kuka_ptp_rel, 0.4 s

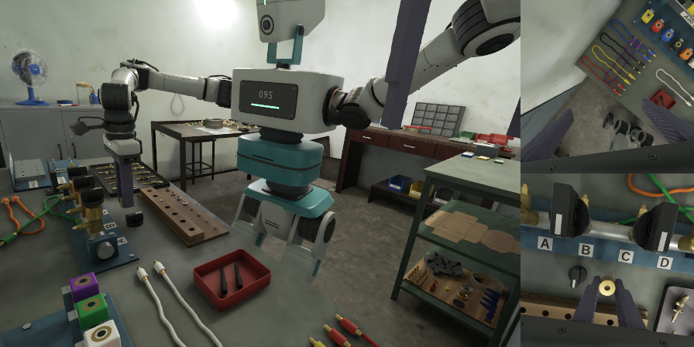R joints 99 37 -105 94 -83 81 -112, 489 -179 881, 0 0 -100, -20 -98 0, 27. L joints 145 49 -131 60 117 -110 40, 464 464 1174, 0 0 -100, 59 -81 0, 128. Torso joints 326. Base. Camera 811 461 1195, -78 -54 -32, -59 81 8

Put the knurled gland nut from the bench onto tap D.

R: PTP_REL {A1 5.81, A2 4.29, A3 4.41, A4 -2.78, A5 4.23, A6 8.76, A7 -17.56}
R: GRIP(0.3)
